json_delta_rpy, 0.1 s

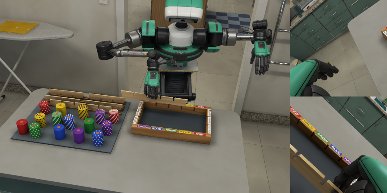R 509 -162 137, -1 0 -100, 100 -4 -1, 1, tips 16 38 124, 22 55 126, 5 53 125, -12 51 121, -28 51 109. L 443 363 293, 0 0 -100, -100 0 0, 96, tips 15 12 123, 21 -106 124, 4 -106 125, -13 -107 122, -28 -104 102. Base. Camera 1906 -221 1057, -83 0 -55, -1 100 2

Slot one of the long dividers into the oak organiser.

{"right": {"position": {"x": 6.0, "y": 23.4, "z": 0.2}, "grip": 0.00}}
